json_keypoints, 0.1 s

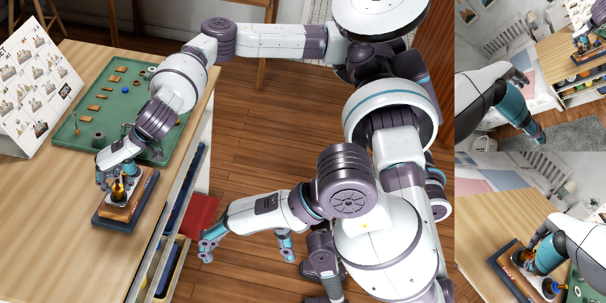R 796 308 949, 0 -1 -100, 98 19 0, 14, tips 18 35 154, 26 82 155, 9 55 87. L 451 679 1228, 1 0 -100, -100 0 -1, 119, tips 21 14 152, 30 -130 154, 6 -130 154. Camera 505 1171 1927, 0 -73 -68, -100 -6 6
{"right": {"points": [796.2, 308.9, 1068.6, 779.8, 305.1, 948.6, 812.8, 311.5, 948.6], "thumb": [17.6, 34.6, 153.5], "index": [25.7, 82.5, 154.7], "middle": [8.5, 54.8, 87.0]}, "left": {"points": [450.2, 679.5, 1348.5, 381.4, 679.1, 1228.1, 520.4, 679.1, 1228.9], "thumb": [21.4, 13.5, 151.9], "index": [29.9, -129.6, 153.6], "middle": [5.8, -130.1, 154.5]}}

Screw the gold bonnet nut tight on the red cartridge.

{"right": {"points": [796.2, 308.8, 1068.3, 780.4, 305.1, 948.3, 812.1, 311.1, 948.3], "thumb": [21.0, 33.1, 153.5], "index": [22.8, 84.9, 154.7], "middle": [8.5, 54.8, 87.1]}, "left": {"points": [450.2, 679.4, 1348.5, 381.5, 679.1, 1228.1, 520.5, 678.9, 1228.9]}}
